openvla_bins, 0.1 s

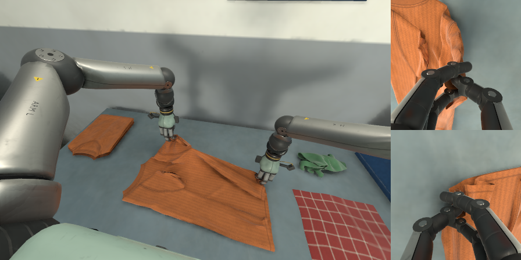R 323 236 669, -4 83 56, -28 53 -80, 0, tips 0 2 141, 23 -14 140, 0 16 150, -23 -12 140. L -130 36 705, -1 79 62, 28 -59 76, 0, tips 0 1 140, 23 14 139, 0 -13 151, -23 10 141. Base. Head 12 45. Camera 692, 0 -71 -71

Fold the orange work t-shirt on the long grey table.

128 129 127 130 129 128 0 128 128 128 128 128 128 128 128 128 128 128 128 127 131 125 130 128 128 1 128 128 128 128 128 128 128 128 128 128 128 128 128 128 128 128 128
